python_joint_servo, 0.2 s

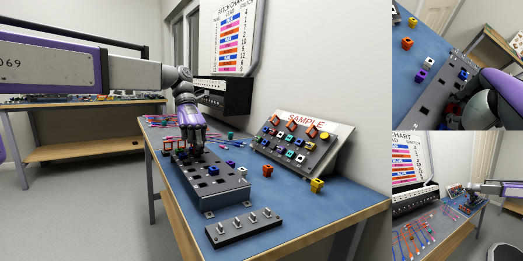R joints -34 86 125 -35 -102 116, 587 225 71, 4 -1 -100, 10 -99 1, 14, tips 15 31 122, 24 60 122, 6 61 123, -8 28 65, -17 31 56. Torso joints 692. Base. Camera 456 -275 285, 23 93 -29, 97 -24 2
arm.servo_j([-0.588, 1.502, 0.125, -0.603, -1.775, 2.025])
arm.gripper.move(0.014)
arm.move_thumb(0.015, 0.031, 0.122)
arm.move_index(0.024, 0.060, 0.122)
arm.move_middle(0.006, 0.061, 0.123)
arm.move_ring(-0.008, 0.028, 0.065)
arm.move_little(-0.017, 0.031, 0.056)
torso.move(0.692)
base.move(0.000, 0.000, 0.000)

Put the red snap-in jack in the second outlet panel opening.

arm.servo_j([-0.579, 1.505, 0.127, -0.584, -1.780, 2.008])
arm.gripper.move(0.000)
arm.move_thumb(0.016, 0.050, 0.116)
arm.move_index(0.022, 0.051, 0.119)
arm.move_middle(0.006, 0.052, 0.119)
arm.move_ring(-0.008, 0.029, 0.064)
arm.move_little(-0.016, 0.030, 0.058)
